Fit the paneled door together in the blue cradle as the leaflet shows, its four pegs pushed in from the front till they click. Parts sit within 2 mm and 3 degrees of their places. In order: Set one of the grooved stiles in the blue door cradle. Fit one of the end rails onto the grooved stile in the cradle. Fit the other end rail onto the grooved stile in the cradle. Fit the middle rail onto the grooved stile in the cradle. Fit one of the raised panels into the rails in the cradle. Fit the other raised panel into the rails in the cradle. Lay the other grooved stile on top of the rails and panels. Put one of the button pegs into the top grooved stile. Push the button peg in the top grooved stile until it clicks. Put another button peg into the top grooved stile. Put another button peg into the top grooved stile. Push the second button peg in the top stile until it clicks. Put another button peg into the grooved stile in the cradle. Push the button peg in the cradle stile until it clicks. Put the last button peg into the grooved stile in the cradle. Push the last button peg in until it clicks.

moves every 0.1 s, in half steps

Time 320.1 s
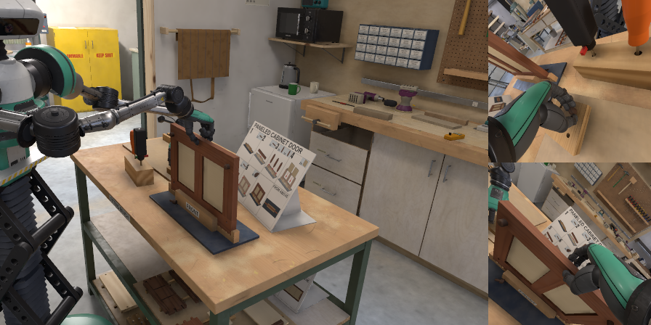C522 R471607555509599509565487575012t521544619i523573625m503569624r490540566l479539560e399574467 L438662644501600500513500599013t515467624i523439625m506439625r491459566l478461559e367597644

Lt500496500i500505500m500504500
Lt500501500i501500500m500504500
L500500500t500497499i500501500m500500499
Lt501492498i499503499m500501499r500500499l501499499
Lt501490497i499504499r499500497l501499497
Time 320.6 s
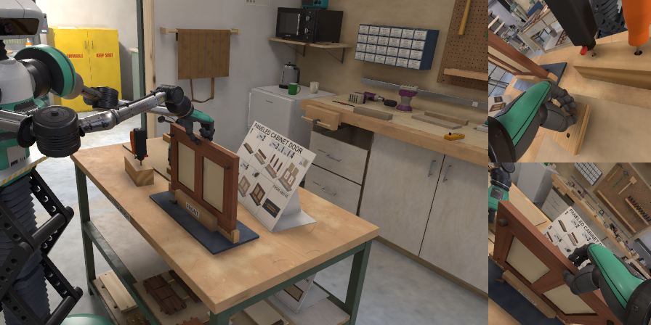C522 R471607555509599509565487575012t521544619i523573625m503569624r490540566l479539560e399574467 L438662644501600500513500599010t515467625i524441626m506442625r491459566l478461559e368597644

Lt500492498m500503499
Li499505498r500500497
Lm499504499r500500497l500500498
Ll500500498
Lt501492498r500500497l500500498
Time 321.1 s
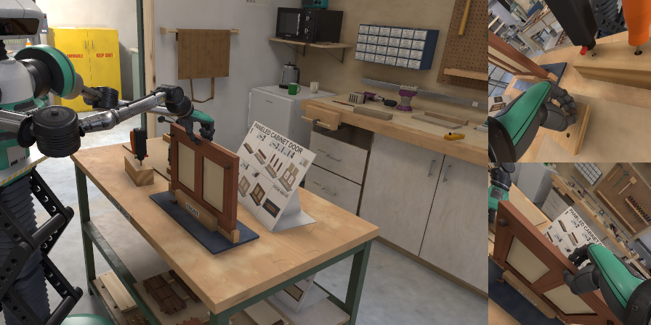C522 R471607555509599509565487575012t521544619i523573625m503569624r490540566l479539560e399574467 L438662644501600500513500599008t515465624i524441625m506442625r490460561l479460555e368597644

Lr500499497l500499498
L500496500l500499498
L500490500t501491497r500499498l500499498
L500480500i499505498r500499498l500499498
L498472501i499506498
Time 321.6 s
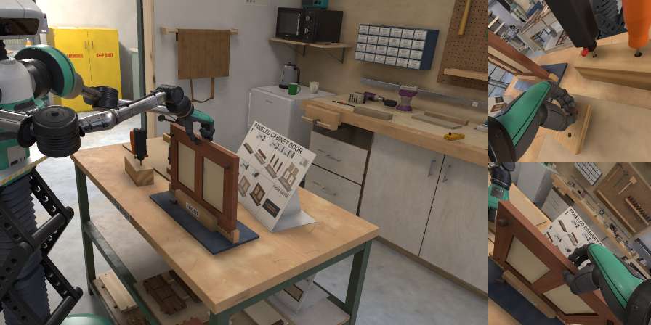C522 R471607555509599509565487575012t521544619i523573625m503569624r490540566l479539560e399574467 L438661644501600500513500599008t515464624i524441625m506442625r490459558l478459552e367596644

L498466501m500503498r500499499
L500466500
L500472500
L499486498r499499499
Lt501491497
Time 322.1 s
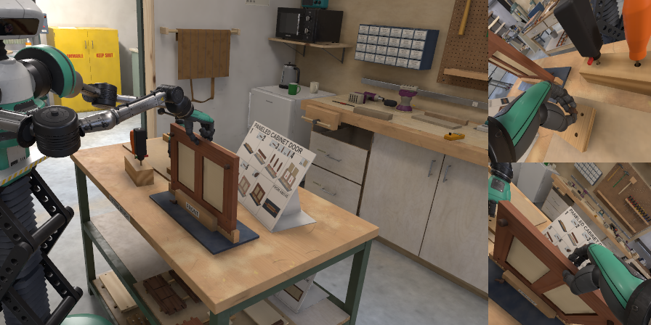C522 R471607555509599509565487575012t521544619i523573625m503569624r490540566l479539560e399574467 L438653644501600500513500599007t515464624i524441625m506442624r490457556l478458551e366594646

Lm500504499
hold
L499494496500502500500
L494484489504504499500
L490472478510508499500
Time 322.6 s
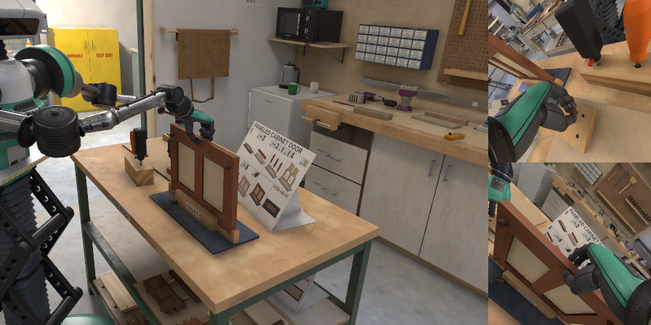C522 R471607555509599509565487575012t521544619i523573625m503569624r490540566l479539560e399574467 L438652643501600500514499599007t515464624i524441625m506443625r490457556l478458551e365593647

L484466465516514497500
L480462452521520495500
L474462443523524494500
L474462437523524494500
L473462433523526492500
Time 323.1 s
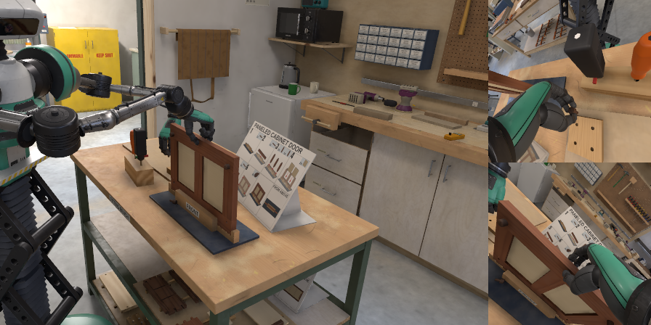C522 R471607555509599509565487575012t521544619i523573625m503569624r490540566l479539560e399574467 L432642631508598520531478593007t515464624i524441625m506443625r490457556l478458551e359584653

L473462427523526492500e496458512
L473462420520526491500e504474505
L476466415519524487500e508502497
L479472408518522483500
L484486402515516482500
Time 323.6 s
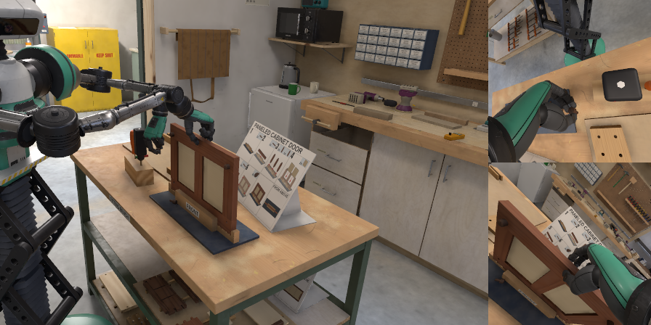C522 R471607555509599509565487575012t521544619i523573625m503569624r490540566l479539560e399574467 L426633609525590536547456577007t515464624i524441625m506443625r490457556l478458551e360581653

L492500401511512477500
L501514404510508473500
L510528410509506470500
L513538420507504466500
L513544432507502464500
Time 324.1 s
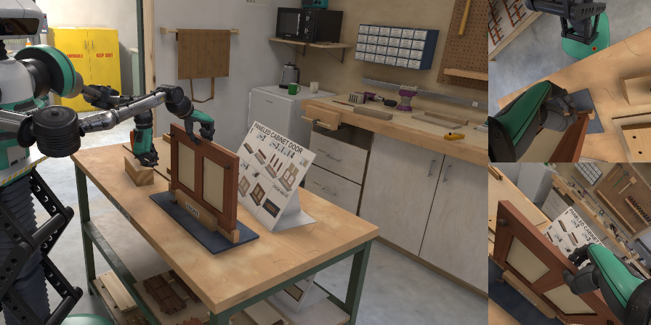C522 R471607555509599509565487575012t521544619i523573625m503569624r490540566l479539560e399574467 L428638585549576542539438568007t515464624i524441625m506443625r490457556l478458551e367597644

L513546445506500462500
L513546458506500462500
L512544468505500465500
L509544478505498465500
L506542487504498463500
